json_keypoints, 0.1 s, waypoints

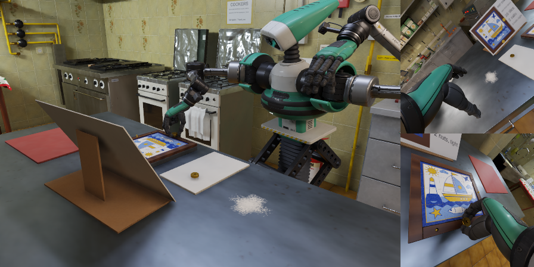R 518 -192 49, 2 1 -100, 88 -47 1, 17, tips 15 31 124, 24 63 125, 6 64 125, -10 41 57, -22 41 52. L 379 365 307, 16 0 -99, -99 0 -16, 96, tips 15 12 123, 21 -106 124, 4 -106 125, -13 -107 122, -28 -104 102. Base. Camera 1089 847 468, -53 -78 -34, -83 56 -1
{"right": {"points": [515.6, -192.8, 168.6, 501.3, -183.3, 48.4, 534.1, -201.0, 48.8], "thumb": [14.6, 31.4, 123.9], "index": [23.6, 62.9, 124.9], "middle": [5.7, 64.4, 125.2], "ring": [-9.7, 41.3, 56.5], "little": [-21.7, 41.0, 51.6]}, "left": {"points": [360.6, 365.1, 425.1, 322.0, 365.2, 297.5, 436.6, 365.8, 315.7], "thumb": [15.0, 12.0, 123.1], "index": [21.1, -105.7, 124.2], "middle": [4.0, -106.2, 125.3], "ring": [-12.5, -106.9, 121.5], "little": [-28.1, -104.4, 102.2]}, "base": [0.0, 0.0, 0.000]}

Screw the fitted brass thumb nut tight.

{"right": {"points": [515.6, -189.4, 169.3, 511.9, -182.2, 49.1, 524.4, -200.3, 49.7], "thumb": [17.5, 52.4, 116.8], "index": [21.6, 51.9, 122.0], "middle": [5.4, 51.4, 120.2], "ring": [-10.7, 43.3, 55.5], "little": [-21.7, 42.0, 50.6]}, "left": {"points": [362.2, 366.7, 426.5, 322.1, 366.2, 299.4, 436.9, 367.2, 316.0]}, "base": [0.0, 0.5, 0.000]}
